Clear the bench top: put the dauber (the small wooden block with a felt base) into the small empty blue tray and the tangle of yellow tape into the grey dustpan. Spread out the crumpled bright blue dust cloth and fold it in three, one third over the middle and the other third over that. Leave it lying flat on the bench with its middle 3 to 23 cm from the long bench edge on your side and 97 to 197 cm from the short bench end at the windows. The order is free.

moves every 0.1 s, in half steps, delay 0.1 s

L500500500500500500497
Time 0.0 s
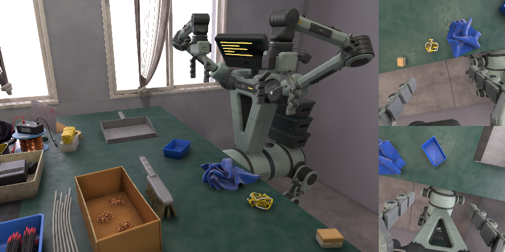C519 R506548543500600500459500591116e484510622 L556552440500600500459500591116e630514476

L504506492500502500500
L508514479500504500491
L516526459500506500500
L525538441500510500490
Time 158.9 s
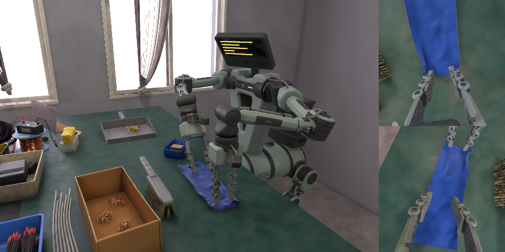C519 R505612464522585452409500459054e488560579 L520612421500600500591500541040e597570453

R496508495500500500510 L504506501500500500519
R494508494 L505506503
R494508496500500500504 L503506503500500500512
R497508497 L503506501
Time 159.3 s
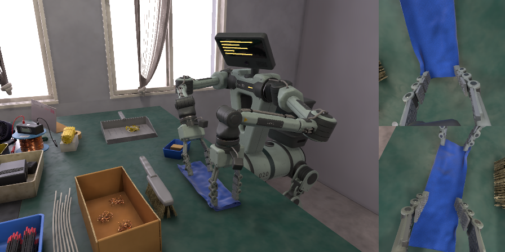C519 R504613463522585452409500459066e489562577 L521613421500600500591500541064e598570454

R497508497 L502508499500500500504
R497508499 L502508499
R499508498 L502506499
R499506498 L500504500
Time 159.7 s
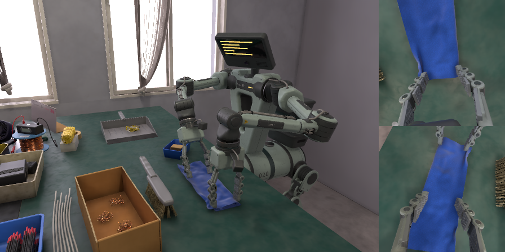C519 R504615462522585452409500459066e489563577 L522615421500600500591500541068e599570454

R500506500500500500503 L500504500
L500504500
R498502501 L500502500500500500503
hold
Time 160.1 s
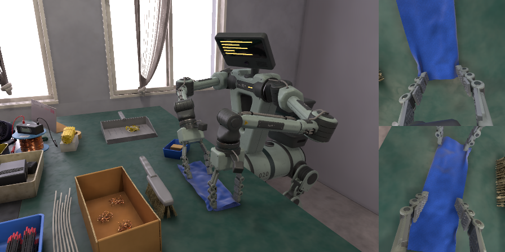C519 R504616462522585451409500459068e490563577 L522616421500600500591500541068e599571454

hold
hold
L500500500500500500503
hold
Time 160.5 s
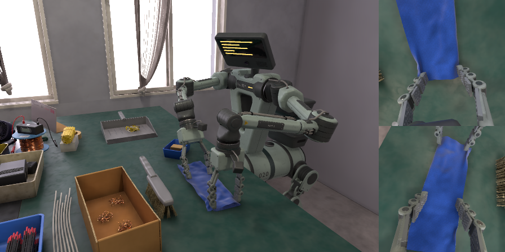C519 R504616462522585452409500459069e490563577 L522616421500600500591500541071e599571454

L500500500500500500497
hold
hold
R500502500
L500502500
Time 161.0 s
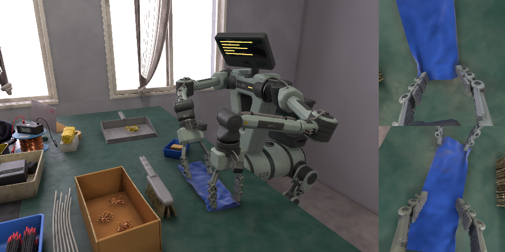C519 R504616462522585452409500459069e490563577 L522616421500600500591500541068e599571454

L500504500
R499504498 L500506500
hold
L499504498
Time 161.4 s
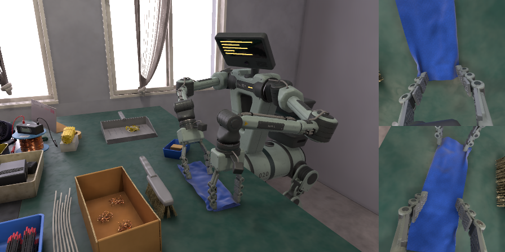C519 R504616462522585452409500459069e490563577 L522616421500600500591500541068e599571454

L499506498
hold
hold
hold
R500490500 L500490500
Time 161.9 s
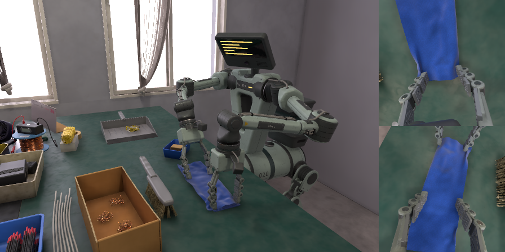C519 R504616462522585452409500459069e490563577 L522616421500600500591500541068e599571454

R499472504501500502500 L501474497501498497503
R499450511501502502500 L503450497
R499436521503502503508 L508436498500498500510
R499440542508504504500 L520442496500494500500
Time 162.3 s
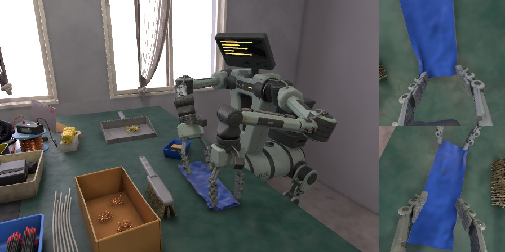C519 R504610463521585452409500459069e489560578 L522610421501600500591499542068e598570453

R501448561511506503515e472448538 L529454491500492500514
R501454569513506502500 L532456490500490500500
R500454571514506504518 L536458488500490500509
R500456573516506503500 L534460489500490500500
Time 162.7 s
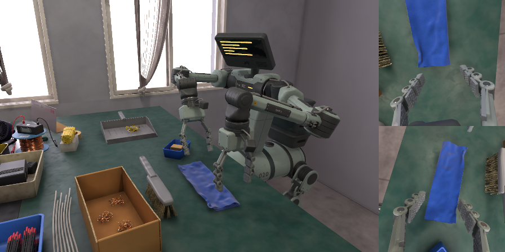C519 R503598475517589457407500463084e483549586 L528599419500600500588500547085e600567453

R501456575516506503508 L535460491500490500509
R499456576514506504500e486452542 L534460489500490500500e517480501
R499456576514506504510e489452544 L532458490499490498510e519468500
R501458575516506503500e493456538 L534458489499488498500e520462502
